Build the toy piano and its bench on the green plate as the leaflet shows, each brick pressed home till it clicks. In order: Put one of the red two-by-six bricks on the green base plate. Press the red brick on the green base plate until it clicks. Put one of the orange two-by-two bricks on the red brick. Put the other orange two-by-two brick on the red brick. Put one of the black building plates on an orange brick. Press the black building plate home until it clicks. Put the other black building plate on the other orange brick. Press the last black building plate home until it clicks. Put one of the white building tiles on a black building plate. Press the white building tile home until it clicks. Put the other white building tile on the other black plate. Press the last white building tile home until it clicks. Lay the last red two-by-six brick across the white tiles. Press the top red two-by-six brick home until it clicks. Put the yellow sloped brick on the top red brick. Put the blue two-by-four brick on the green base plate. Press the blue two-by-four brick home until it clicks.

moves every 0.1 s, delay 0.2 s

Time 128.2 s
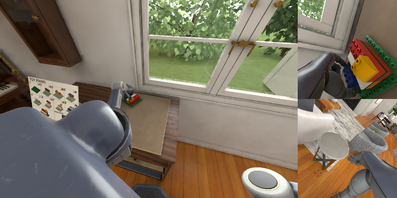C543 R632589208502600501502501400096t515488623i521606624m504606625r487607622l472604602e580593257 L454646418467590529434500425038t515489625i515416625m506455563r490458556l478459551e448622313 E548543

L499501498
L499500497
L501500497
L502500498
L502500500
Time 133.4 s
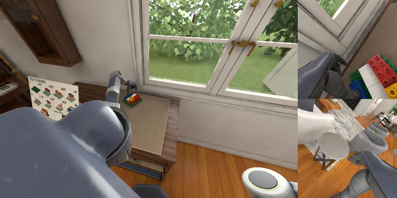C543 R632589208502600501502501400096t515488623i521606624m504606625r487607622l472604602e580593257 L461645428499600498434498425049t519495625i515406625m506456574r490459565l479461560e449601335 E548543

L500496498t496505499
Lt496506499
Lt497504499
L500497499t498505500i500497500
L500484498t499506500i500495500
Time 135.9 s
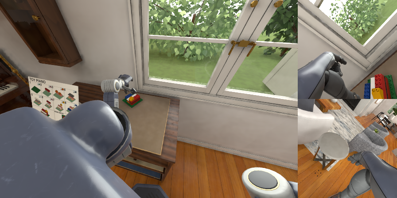C543 R632589208502600501502501400096t515488623i521606624m504606625r487607622l472604602e580593257 L464607398496588548467544416061t515505624i515402625m506456574r490459566l479461560e453630301 E548543

hold
hold
hold
hold
hold
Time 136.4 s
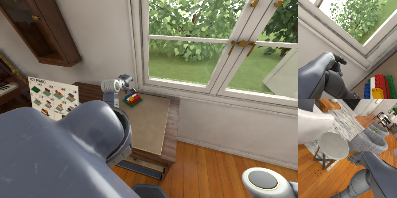C543 R632589208502600501502501400096t515488623i521606624m504606625r487607622l472604602e580593257 L464607398496588547467544416061t515505624i515402625m506456574r490459566l479461560e453630301 E548543

done
